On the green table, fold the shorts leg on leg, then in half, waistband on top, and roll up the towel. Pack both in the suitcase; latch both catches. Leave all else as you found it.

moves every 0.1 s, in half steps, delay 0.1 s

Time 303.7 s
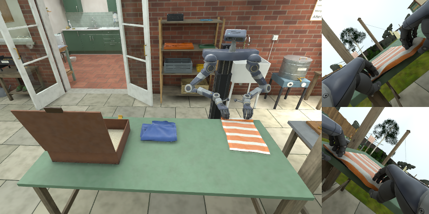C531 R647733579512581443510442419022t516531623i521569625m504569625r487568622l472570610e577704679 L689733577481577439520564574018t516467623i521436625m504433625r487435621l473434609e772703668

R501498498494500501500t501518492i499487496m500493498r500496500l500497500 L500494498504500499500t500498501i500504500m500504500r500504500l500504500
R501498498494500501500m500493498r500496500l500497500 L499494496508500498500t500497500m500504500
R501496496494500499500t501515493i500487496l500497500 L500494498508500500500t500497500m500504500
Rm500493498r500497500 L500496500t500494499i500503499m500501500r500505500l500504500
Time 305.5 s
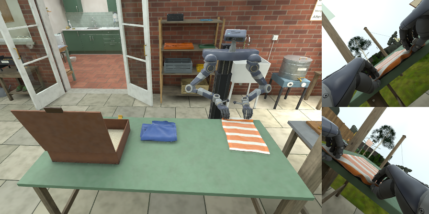C531 R648732577512577438510437423005t518543622i521563625m504562625r487559622l472560610e578705680 L689733577480565427519576563010t515465624i521441625m504440625r488441622l473439609e772703667

Rt499505498 L498502500476500502500t500496500r500505500l500505500
Rt498504499i499494498m501496499 L498502500478500501500t500499500m500501500r500502500l500501500
Rt498503499m501497499 L498500500486500501500t500496499i500502500m500501500r500505500l500505500
Rt498502499i500495498 L498496500498500500500t501492497i500504499m500503499
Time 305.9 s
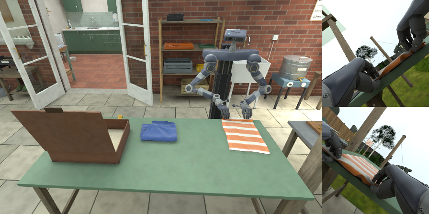C531 R648732577512577438510437423005t518542622i521562625m504562625r487558622l472558610e578705680 L689733576479550416518586547008t515464624i521441625m504441625r488443622l473441609e771704664

Rt498502499i500496499 L500494498504500499500t502485495i499507498m500504499
Rt498501499 L501494498506500499500t501488496
Rt498503499 L501494498t501487496i499505498m500502499r500501500l500501500
Rt498504499i500495499 Lt501486495i500506498m500503499
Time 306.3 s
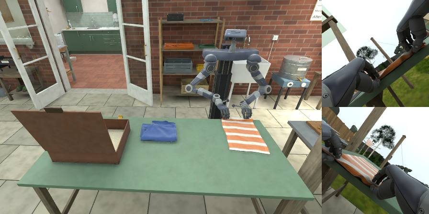C531 R647732577512577438510436423007t518540623i521562625m504561625r487557622l472558610e578705680 L689732576479551417519586548002t515461623i521444625m504444625r488446621l473444609e771703664

Rt498505499 Lt502485495i500507498r500501500l500501500
Lr500501500l500501500
Rt498504499 Lt501490496i500506498l500501500
Rt498506498i500495498m500497499r500499500 Lt501487495i499508497m500504498r500502500l500501500
Rt499513495i499491497m500495498 L498500499504500499500t503478490i499512495m500507497l500501500
